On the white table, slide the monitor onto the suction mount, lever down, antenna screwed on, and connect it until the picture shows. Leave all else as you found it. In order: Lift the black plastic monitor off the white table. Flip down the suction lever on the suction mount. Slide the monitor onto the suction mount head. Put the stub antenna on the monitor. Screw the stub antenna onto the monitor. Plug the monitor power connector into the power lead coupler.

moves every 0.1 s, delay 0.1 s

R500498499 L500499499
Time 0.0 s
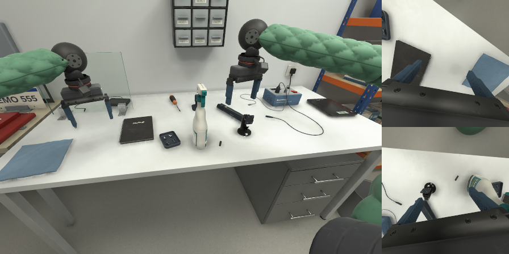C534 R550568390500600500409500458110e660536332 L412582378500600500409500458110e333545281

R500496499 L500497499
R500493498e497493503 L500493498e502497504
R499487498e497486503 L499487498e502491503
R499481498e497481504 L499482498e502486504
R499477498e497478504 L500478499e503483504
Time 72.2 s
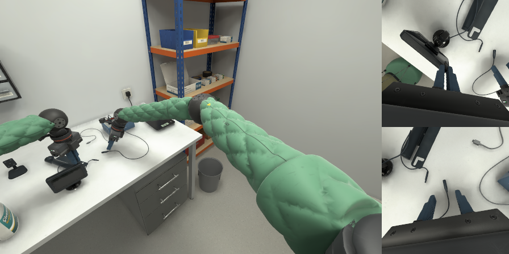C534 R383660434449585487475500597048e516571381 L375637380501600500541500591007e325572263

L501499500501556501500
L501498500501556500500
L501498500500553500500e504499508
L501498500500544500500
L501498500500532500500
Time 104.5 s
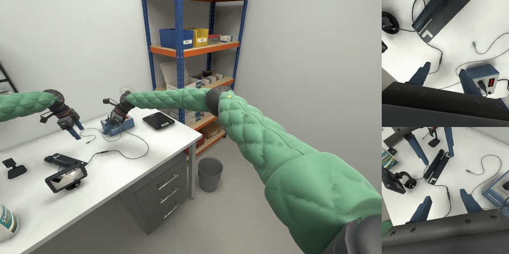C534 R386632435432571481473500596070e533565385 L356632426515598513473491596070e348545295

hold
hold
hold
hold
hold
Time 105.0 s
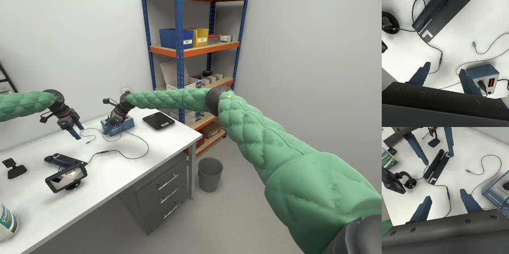C534 R385632435432571481473500596070e533565385 L356633426515598513473491596070e348545295

hold
hold
hold
hold
hold
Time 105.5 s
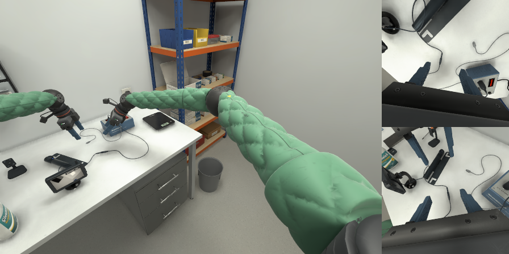C534 R386632435432571481473500596070e533565385 L356633426515598513473491596070e348546295

hold
hold
hold
hold
hold
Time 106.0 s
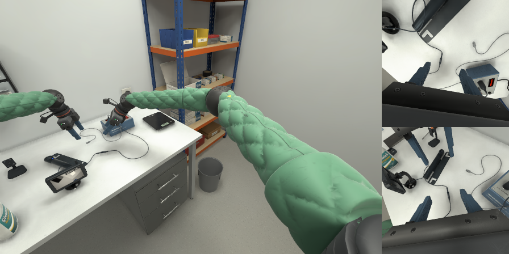C534 R385632435432571481473500596070e533565385 L356633426515598513473491596070e348546295

done
